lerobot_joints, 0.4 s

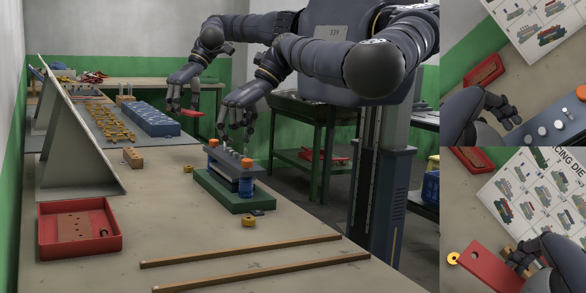R joints 100 80 -109 143 52 -62 62, 401 -243 151, -1 2 -100, 98 19 0, 30, tips 18 23 124, 25 68 125, 6 67 125, -10 43 56, -22 42 51. L joints 76 33 -88 137 41 -97 93, 400 53 135, 0 -1 -100, -99 11 0, 26, tips 15 -26 124, 24 -67 125, 7 -67 125, -10 -40 66, -22 -39 59. Torso joints 727. Base. Camera 917 945 352, -46 -86 -23, -89 46 3
{"right_j1.pos": 100.2, "right_j2.pos": 79.9, "right_j3.pos": -109.2, "right_j4.pos": 143.0, "right_j5.pos": 52.0, "right_j6.pos": -61.6, "right_j7.pos": 62.4, "right_grip.pos": 31, "right_thumb_x.pos": 18.1, "right_thumb_y.pos": 23.1, "right_thumb_z.pos": 124.3, "right_index_x.pos": 24.5, "right_index_y.pos": 68.4, "right_index_z.pos": 125.4, "right_middle_x.pos": 5.7, "right_middle_y.pos": 67.4, "right_middle_z.pos": 125.5, "right_ring_x.pos": -9.8, "right_ring_y.pos": 43.0, "right_ring_z.pos": 56.2, "right_little_x.pos": -21.9, "right_little_y.pos": 42.1, "right_little_z.pos": 50.6, "left_j1.pos": 76.3, "left_j2.pos": 33.1, "left_j3.pos": -88.3, "left_j4.pos": 136.9, "left_j5.pos": 40.6, "left_j6.pos": -97.1, "left_j7.pos": 93.5, "left_grip.pos": 28, "left_thumb_x.pos": 15.4, "left_thumb_y.pos": -25.7, "left_thumb_z.pos": 124.4, "left_index_x.pos": 23.8, "left_index_y.pos": -67.2, "left_index_z.pos": 125.5, "left_middle_x.pos": 6.5, "left_middle_y.pos": -67.3, "left_middle_z.pos": 125.2, "left_ring_x.pos": -9.8, "left_ring_y.pos": -40.1, "left_ring_z.pos": 65.6, "left_little_x.pos": -21.8, "left_little_y.pos": -39.1, "left_little_z.pos": 59.3, "t1.pos": 727.4, "forward.pos": 0.0, "left.pos": 0.0, "turn_left.pos": 0.0}

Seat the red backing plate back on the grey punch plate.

{"right_j1.pos": 101.4, "right_j2.pos": 57.7, "right_j3.pos": -109.2, "right_j4.pos": 137.7, "right_j5.pos": 50.0, "right_j6.pos": -69.7, "right_j7.pos": 81.4, "right_grip.pos": 16, "right_thumb_x.pos": 21.0, "right_thumb_y.pos": 56.3, "right_thumb_z.pos": 112.2, "right_index_x.pos": 21.5, "right_index_y.pos": 52.3, "right_index_z.pos": 120.4, "right_middle_x.pos": 5.2, "right_middle_y.pos": 52.3, "right_middle_z.pos": 119.5, "right_ring_x.pos": -9.9, "right_ring_y.pos": 43.2, "right_ring_z.pos": 56.1, "right_little_x.pos": -21.5, "right_little_y.pos": 42.2, "right_little_z.pos": 50.5, "left_j1.pos": 80.0, "left_j2.pos": 47.8, "left_j3.pos": -85.2, "left_j4.pos": 138.9, "left_j5.pos": 46.7, "left_j6.pos": -87.6, "left_j7.pos": 82.3, "left_grip.pos": 28, "left_thumb_x.pos": 15.1, "left_thumb_y.pos": -25.3, "left_thumb_z.pos": 124.4, "left_index_x.pos": 23.8, "left_index_y.pos": -67.1, "left_index_z.pos": 125.5, "left_middle_x.pos": 6.6, "left_middle_y.pos": -67.2, "left_middle_z.pos": 125.3, "left_ring_x.pos": -9.9, "left_ring_y.pos": -40.6, "left_ring_z.pos": 64.9, "left_little_x.pos": -21.6, "left_little_y.pos": -39.5, "left_little_z.pos": 59.0, "t1.pos": 726.2, "forward.pos": 0.0, "left.pos": 0.0, "turn_left.pos": 0.0}
